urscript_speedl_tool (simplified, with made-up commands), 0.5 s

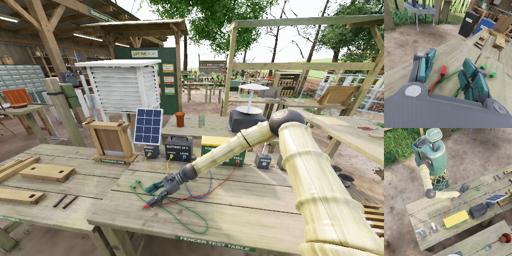R -206 592 426, -86 37 -35, -38 1 93, 62. Head -10 26. Camera 657, 0 44 90, 100 0 0

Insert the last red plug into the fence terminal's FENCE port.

speedl(in_tool([-0.035, -0.003, 0.040, -0.06, -0.01, 0.01]), a=5)
rq_move(199)
set_head([0.00, 0.00])
